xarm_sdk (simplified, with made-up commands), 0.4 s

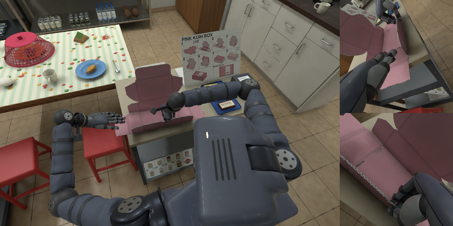R 491 -14 828, -23 -2 -97, 97 8 -23, 0, tips 17 33 123, 20 46 124, 4 45 124, -12 47 122, -28 49 109. L 531 295 826, 2 -8 -100, -19 98 -8, 30, tips 56 -104 74, 27 -143 97, 5 -154 102, -18 -145 98, -40 -123 85. Base. Camera 2 169 1596, 56 -22 -80, -34 -94 3
right.set_servo_cartesian([491.3, -14.1, 828.3, -166.8, -0.1, 95.0])
right.set_gripper_position(0)
right.move_thumb(16.5, 33.0, 122.8)
right.move_index(20.2, 46.2, 123.7)
right.move_middle(3.7, 44.5, 123.6)
right.move_ring(-12.4, 47.1, 121.9)
right.move_little(-28.0, 48.6, 109.2)
left.set_servo_cartesian([530.6, 295.3, 826.3, -175.5, 0.5, -168.9])
left.set_gripper_position(263)
left.move_thumb(55.7, -104.0, 74.4)
left.move_index(26.6, -143.5, 96.7)
left.move_middle(4.5, -153.8, 102.0)
left.move_ring(-17.8, -144.6, 97.7)
left.move_little(-39.8, -123.1, 84.8)
base.move(0.0, 0.0, 0.0)

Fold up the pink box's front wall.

right.set_servo_cartesian([489.2, -13.4, 817.7, -165.8, 0.1, 95.2])
right.move_thumb(18.8, 63.5, 109.2)
right.move_index(19.1, 31.2, 115.7)
right.move_middle(5.3, 37.7, 119.5)
right.move_ring(-12.4, 47.9, 121.9)
right.move_little(-27.9, 48.5, 109.2)
left.set_servo_cartesian([605.4, 288.7, 790.1, -169.5, 0.2, -161.4])
left.set_gripper_position(266)
left.move_thumb(55.8, -104.1, 74.2)
left.move_index(26.7, -143.6, 96.5)
left.move_middle(4.5, -153.0, 101.6)
left.move_ring(-17.7, -144.4, 97.9)
left.move_little(-39.8, -123.1, 84.9)
